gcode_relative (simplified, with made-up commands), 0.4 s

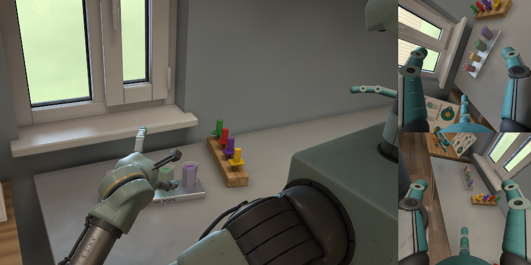R 294 -349 344, 58 71 -40, 75 -66 -8, 142, tips 0 -82 147, 71 41 147, -71 41 147. L 493 162 257, 77 -52 -37, -64 -64 -43, 142, tips 0 82 147, 71 -41 147, -71 -41 147. Base. Camera -212 517 759, 72 -52 -46, -56 -83 6

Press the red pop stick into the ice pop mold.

T1 G91 G1 X1.0 Y-4.1 Z-1.2 A0.0 B0.1 C0.0 S142.1
T2 G91 G1 X1.3 Y-3.3 Z-0.1 A0.1 B0.1 C0.0 S142.1
M100 (base) 28.9 -65.6 9.6
